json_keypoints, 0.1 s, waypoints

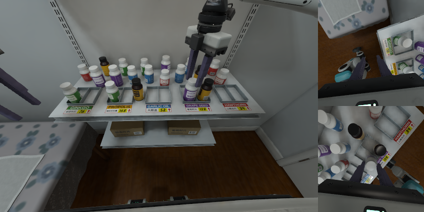R 501 -163 105, 0 0 -100, -91 -42 0, 46. L 357 352 132, -2 -12 -99, 98 -21 0, 44. Base. Head -3 48. Camera 149 -5 350, 67 -4 -74, -6 -100 0
{"right": {"points": [501.0, -163.6, 225.2, 530.9, -149.4, 105.2, 471.3, -176.8, 105.1]}, "left": {"points": [360.4, 366.3, 250.8, 388.7, 345.5, 131.7, 326.2, 359.0, 131.6]}, "base": [0.0, 0.0, 0.000], "head": [-0.056, 0.838]}

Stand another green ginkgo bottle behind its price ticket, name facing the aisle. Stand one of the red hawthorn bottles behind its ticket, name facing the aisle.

{"right": {"points": [500.8, -163.7, 233.9, 530.6, -149.0, 114.0, 471.4, -177.3, 113.8]}, "left": {"points": [361.3, 367.0, 250.6, 389.0, 345.3, 131.5, 326.7, 359.4, 131.6]}, "base": [0.1, 0.0, 0.000], "head": [-0.058, 0.837]}
